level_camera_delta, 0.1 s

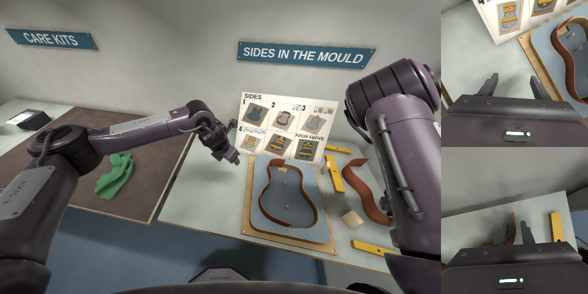R 602 576 190, 38 92 -13, -33 0 -94, 27. L 39 508 412, 31 90 31, 71 0 -71, 70. Base. Camera 1453, 0 73 68, 100 0 0

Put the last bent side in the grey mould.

R500502500 L500500500 B500500500
